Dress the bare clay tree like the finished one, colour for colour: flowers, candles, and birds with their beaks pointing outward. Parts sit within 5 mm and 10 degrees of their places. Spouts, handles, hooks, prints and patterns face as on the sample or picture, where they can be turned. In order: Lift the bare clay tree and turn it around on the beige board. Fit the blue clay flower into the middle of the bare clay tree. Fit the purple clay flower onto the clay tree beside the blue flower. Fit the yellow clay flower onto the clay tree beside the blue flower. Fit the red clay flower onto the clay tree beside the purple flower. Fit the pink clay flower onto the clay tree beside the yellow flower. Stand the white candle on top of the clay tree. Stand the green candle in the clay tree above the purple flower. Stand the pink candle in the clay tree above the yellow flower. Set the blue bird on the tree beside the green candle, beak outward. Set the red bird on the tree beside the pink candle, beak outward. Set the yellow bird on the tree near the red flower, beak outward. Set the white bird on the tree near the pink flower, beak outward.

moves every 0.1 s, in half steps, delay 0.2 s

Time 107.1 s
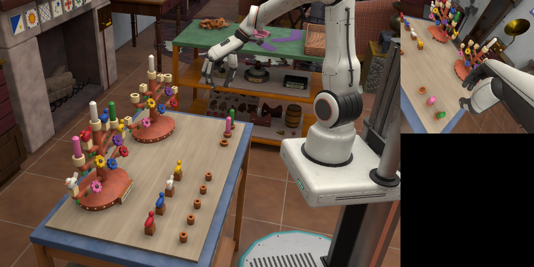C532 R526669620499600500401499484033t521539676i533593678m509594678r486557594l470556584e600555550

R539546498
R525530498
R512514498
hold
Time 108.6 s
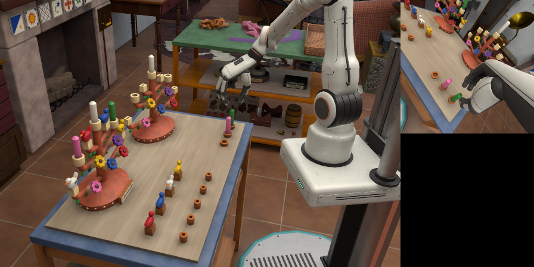C532 R539686620500600500401500486033t521539676i533593678m509594678r486557594l470556584e600557555

R502540498t501508498i500496499m500496499r500501497l501500497
R502528498t500503500i500496500m500496500r500500501l501500500
R500514498t500502501m500496501r500500501l500500501
R500506498i500497501m500497501
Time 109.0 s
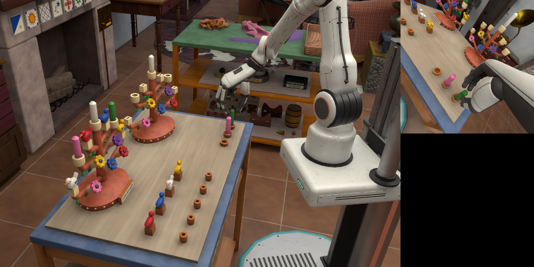C532 R539696620500600499401500486026t522544676i533590678m509592677r486557592l470556583e598559561

R500502498t500503500i500496500m500495500
R500500498t500505500i500495500m500495500
Ri500495500m500495500
Rt500504500i500495500m500495500
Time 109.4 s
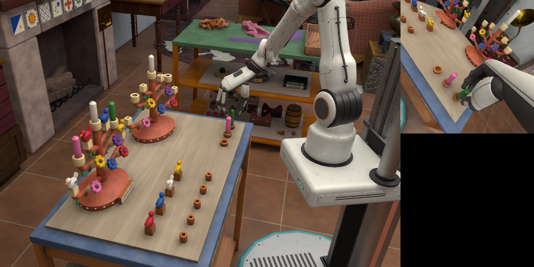C532 R539698620500600499401500486018t522546677i533586678m509586678r486557593l470556584e597560563

R500496498t500503499i500498499m500498499
R500480498t501510497i499497498m500496498r500500497l500500498
R498460500t501517494i499494497m499494496r500500496l501500496
R487436504t501518494i498492497m499493496r500500496l501501496
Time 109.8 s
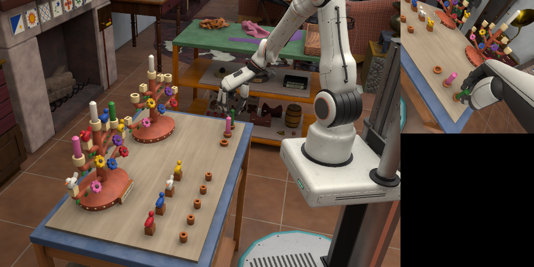C532 R539698620500600499401500486012t522549677i534582678m509582678r486557593l470556584e598559562

R475418506500502500500m499492497r500500496l501501496
R460402512i498491497m500492497r500500496l501501497
R447398514500504500500r500501496l500501497
R437400517500506500500r499501496l500501497
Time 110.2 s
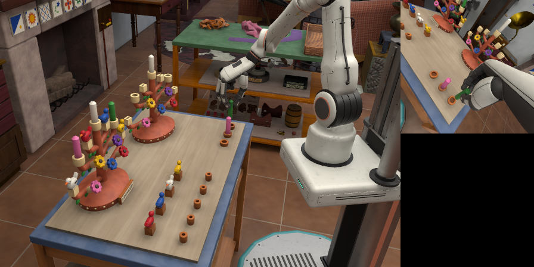C532 R536685621499600500401499487010t522551676i533582678m508582678r486557588l470557580e600557556

R431404518
R426408519500504500500r499501496l500501497
R424414519500506500500
R416418520500506502500l500501497
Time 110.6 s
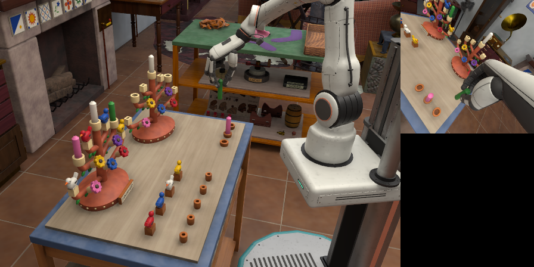C532 R521662625500600500401500490010t522551676i533582678m509582678r486558583l470558575e598556551

R412426519500506502500r500502498
R406436520502506502500
R400444521502504502500
R394460520502504502500
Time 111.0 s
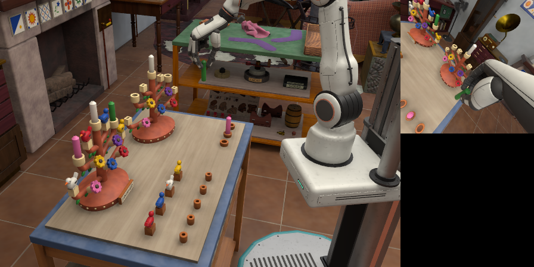C532 R505647629501600499400501494010t522551676i533582678m509582678r486559580l469559572e594557554

R396480519502506502500
R407500514
R427516511501502504500
R452522507
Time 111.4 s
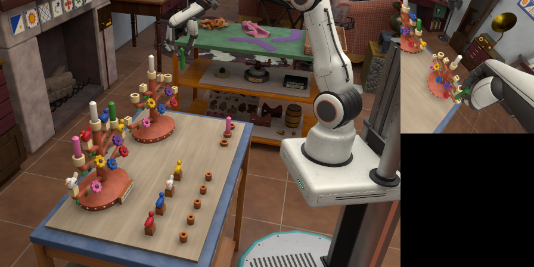C532 R480638634502600499400502498010t522551676i533582678m509582678r486560580l469559572e579566564

R473522504
R492512501
hold
R502498498
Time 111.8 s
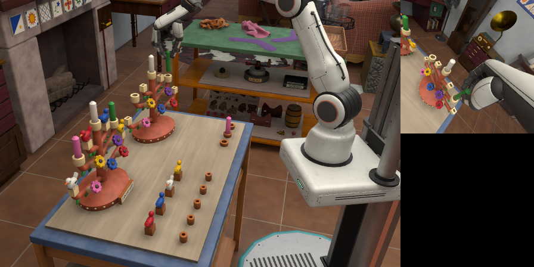C532 R470642635501600499400501498010t522551676i533582678m509582678r486560580l469559572e574569567

hold
hold
hold
hold
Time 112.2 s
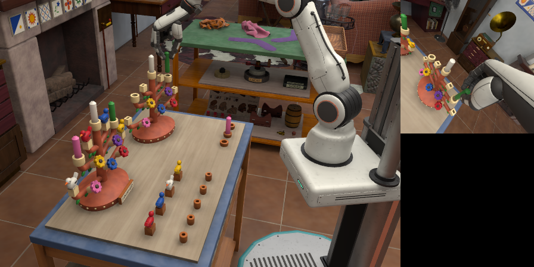C532 R470643635500600500400500498010t522551676i533582678m509582678r486560580l469559572e574569567

R505498497
hold
R504496499
hold
hold
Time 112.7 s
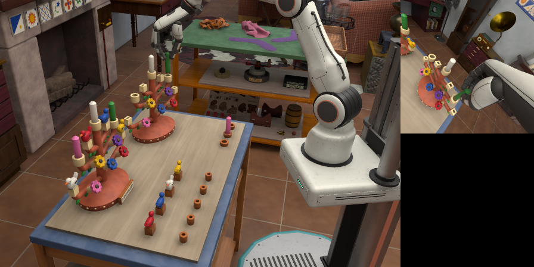C532 R470643635500600500400500498010t522551676i533582678m509582678r486560580l469559572e575569566

R503500496
R505506497502500502500
R505508497
R505508497502502502500
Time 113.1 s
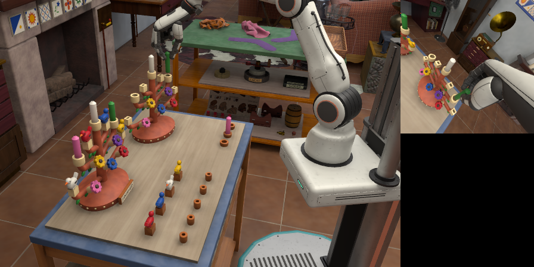C532 R471644635499600500400499498010t522551676i533582678m509582678r486560580l469559572e575569566

R505508497
R503508496
R502508498
R502510498
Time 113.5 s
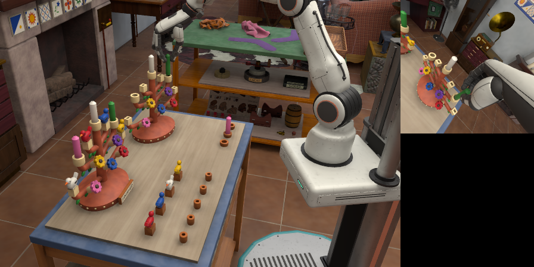C532 R471646635498600501400498499010t522551676i533582678m509582678r486560580l469559572e576568565

R502510498
R502510498
R502514498
R502518498
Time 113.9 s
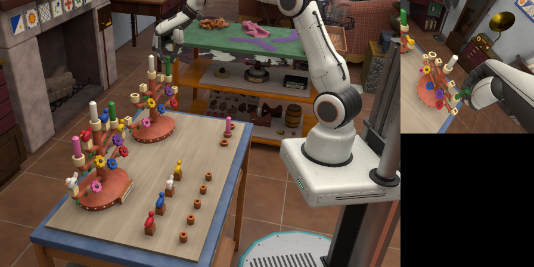C532 R471647635498600501400498499009t522551676i533582678m509582678r486560580l469559572e576568566

R502522498
R503526496
R503528496
R500498500500500500500
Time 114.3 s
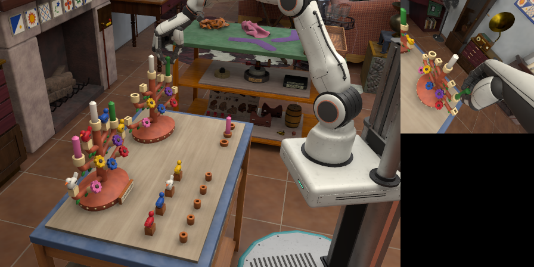C532 R471648635498600501400498499009t522551676i533582677m509582677r486560580l469559572e576568566

R502498500
hold
hold
hold
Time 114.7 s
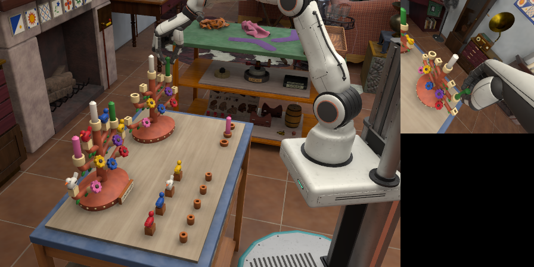C532 R471648635497600501400497499009t522551676i534582678m509582678r486560580l469559572e576568566

hold
Rm500491496r500501500
R503504496t502526490i498487495m499487494l500500501
R503508496t503530489i497485495m499485493
R503512496502498500500t503530488
R503518496l501500500
R503522496
R500526498
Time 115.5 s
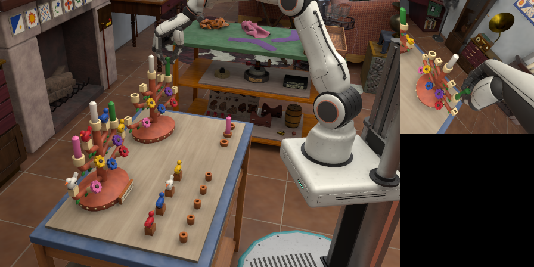C532 R471648635497600502400497499008t522552676i534581678m509582677r486561580l468559573e576568565

R500532498
R502536498
R502538498
R502542498
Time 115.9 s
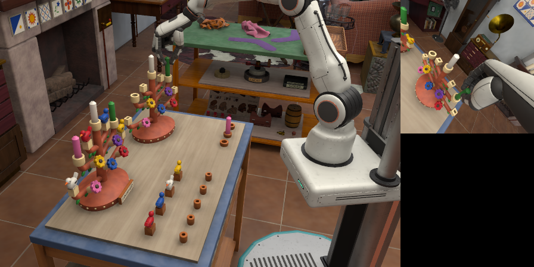C532 R471649635496600503400496499008t522553675i534582678m509582677r486561580l469559572e576568565

hold
R502536498
hold
hold
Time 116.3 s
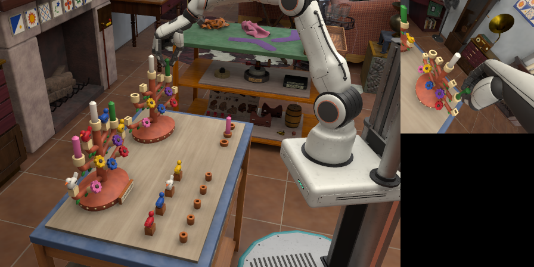C532 R471650635496600503400496499008t522553675i534582678m509582677r486561580l469559572e576568565

hold
R504532501498500500500
R506532501495500503500
R506532501495500503500
R504534501
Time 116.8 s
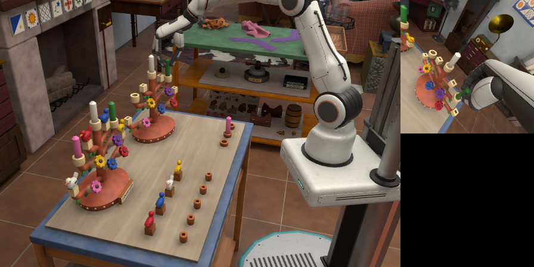C532 R471651635494600502400494499008t522553675i534582678m509582677r486561580l469559572e577568565

hold
hold
R500534498
hold
hold
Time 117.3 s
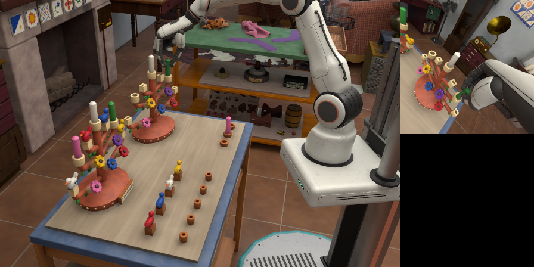C532 R471651635492600501400492499008t522553675i534582678m509582677r486561580l469559572e577567566

hold
hold
R500532498500500498500
hold
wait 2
